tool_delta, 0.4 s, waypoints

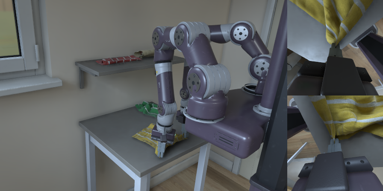R 240 605 1077, 4 100 -4, -64 6 76, 3. L 104 605 904, -4 100 5, 95 5 -30, 2. Base. Camera 1407, 2 35 94, 100 -5 0

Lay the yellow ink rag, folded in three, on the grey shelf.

R499501502500500500511 L499500502500500499512 B500500500
